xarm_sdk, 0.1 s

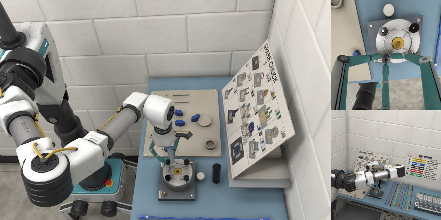R 482 -237 87, 0 0 -100, -59 -80 0, 24, tips 0 -19 199, 16 10 199, -16 9 199. Base. Camera 591 -821 1073, -10 64 -76, 99 5 -9
arm.set_servo_cartesian([481.7, -237.4, 87.5, 180.0, -0.3, -36.5])
arm.set_gripper_position(117)
arm.move_thumb(0.0, -18.6, 198.8)
arm.move_index(16.2, 9.6, 199.1)
arm.move_middle(-15.7, 8.8, 199.1)
base.move(0.0, 0.0, 0.0)

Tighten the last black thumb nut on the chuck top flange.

arm.set_servo_cartesian([481.2, -238.0, 87.0, 180.0, -0.3, -34.4])
arm.set_gripper_position(118)
arm.move_thumb(0.0, -18.7, 198.8)
arm.move_index(15.8, 9.3, 199.0)
arm.move_middle(-15.1, 9.0, 199.2)
base.move(0.0, 0.1, 0.0)
